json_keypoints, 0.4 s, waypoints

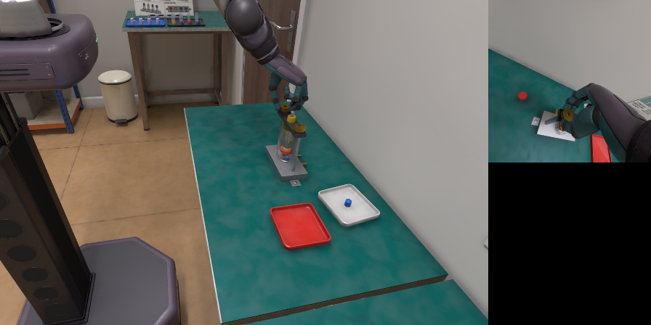R 587 -16 150, 0 0 -100, 97 -23 0, 19, tips 15 29 124, 24 63 126, 6 63 125, -10 41 64, -21 39 58. Base. Camera 306 -677 485, 21 78 -59, 97 -23 5
{"arm": {"points": [587.1, -15.5, 270.5, 568.5, -11.5, 150.4, 606.4, -20.4, 150.5], "thumb": [15.4, 28.9, 124.3], "index": [24.0, 62.6, 125.7], "middle": [6.0, 63.2, 125.2], "ring": [-9.7, 40.8, 63.9], "little": [-21.0, 39.4, 57.9]}, "base": [0.0, 0.0, 0.000]}

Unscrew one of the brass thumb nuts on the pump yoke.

{"arm": {"points": [587.9, -15.8, 270.2, 577.7, -22.4, 150.2, 597.7, -9.1, 150.2], "thumb": [16.0, 45.0, 119.4], "index": [22.3, 54.7, 123.4], "middle": [6.0, 55.2, 122.1], "ring": [-9.7, 40.6, 60.0], "little": [-20.7, 39.2, 54.0]}, "base": [-0.2, 0.5, 0.000]}
